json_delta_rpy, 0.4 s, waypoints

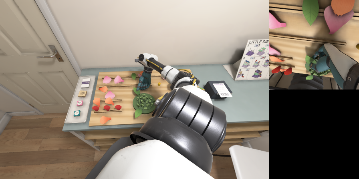R 303 -462 54, -12 95 -30, -1 -30 -95, 7, tips 15 31 124, 16 63 125, 6 43 74, -10 41 65, -22 39 58. Base. Head -53 53. Camera 35 -66 691, 36 -48 -80, -80 -60 0

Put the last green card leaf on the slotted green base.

{"arm": {"position": {"x": 4.7, "y": -24.9, "z": 13.6}, "rotation": {"roll": 0.0, "pitch": -1.3, "yaw": 1.5}, "grip": 0.18, "thumb": {"thumb_x": 0.0, "thumb_y": -7.5, "thumb_z": 0.0}, "index": {"index_x": -1.0, "index_y": 7.0, "index_z": 0.0}, "middle": {"middle_x": 0.0, "middle_y": 0.1, "middle_z": 0.4}, "ring": {"ring_x": 0.0, "ring_y": -1.0, "ring_z": 0.9}, "little": {"little_x": 1.1, "little_y": 0.0, "little_z": 1.7}}}
